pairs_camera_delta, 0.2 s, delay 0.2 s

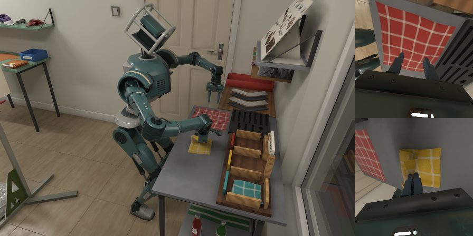R 138 122 1348, 3 50 87, -8 86 -50, 3. L 246 -117 1640, -7 92 39, 96 17 -24, 50. Base. Camera 1629, 2 -85 -52

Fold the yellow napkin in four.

R: position x=+0 y=+5 z=+1 rotation rx=+0.9 ry=+0.2 rz=-0.2 grip=+3 | base forward=+0 left=+0 turn_left=+0.0
